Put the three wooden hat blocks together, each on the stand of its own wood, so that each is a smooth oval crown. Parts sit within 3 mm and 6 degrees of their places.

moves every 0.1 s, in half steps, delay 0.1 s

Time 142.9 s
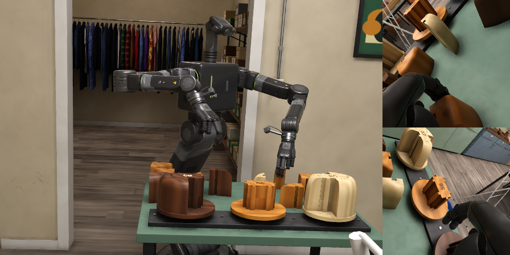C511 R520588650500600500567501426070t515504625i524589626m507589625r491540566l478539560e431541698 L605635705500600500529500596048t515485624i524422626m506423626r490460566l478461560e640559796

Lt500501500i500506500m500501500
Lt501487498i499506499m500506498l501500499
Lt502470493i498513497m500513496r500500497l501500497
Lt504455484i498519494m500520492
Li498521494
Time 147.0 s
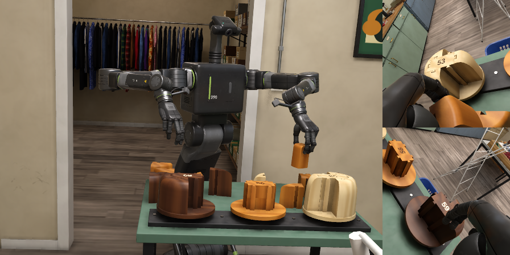C511 R482588642500600501543501410070t515504625i524589626m507589625r491540566l478539560e410541714 L608595651497600500458499591041t515482624i524426625m506426625r490457555l478458550e637537743

L500496504498500500500 B529487419
B528488424
B525489432
B522491439
B519492448
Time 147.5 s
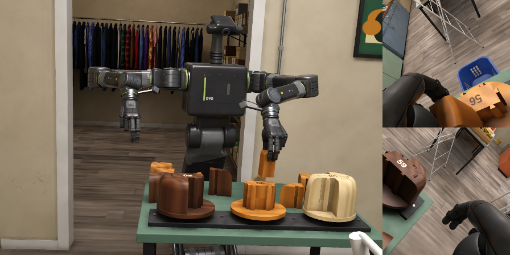C511 R448588644500600501519501402070t515504625i524589626m507589625r491540566l478539560e396541733 L573595621497600500482500598041t515482624i524426625m506426625r490457555l478458550e623537700

B515495460
B510496473
B505498486
hold
R502496504
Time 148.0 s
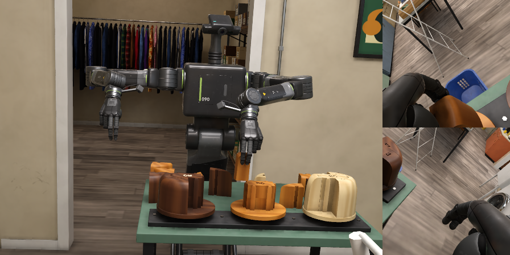C511 R428588649500600501504501400070t515504625i524589626m507589625r491540566l478539560e391541744 L548595608497600500497500600041t515482624i524426625m506426625r490457555l478458550e612537682

hold
hold
hold
hold
hold
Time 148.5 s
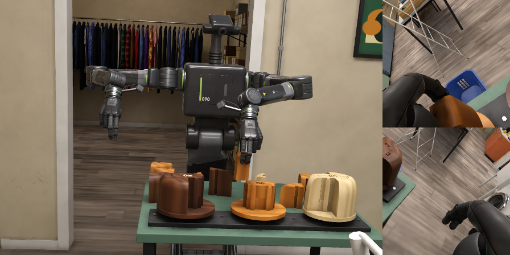C511 R428588649500600501504501400070t515504625i524589626m507589625r491540566l478539560e391541744 L548595608497600500497500600041t515482624i524426625m506426625r490457555l478458550e612537682

hold
hold
hold
L502498502
L502504504
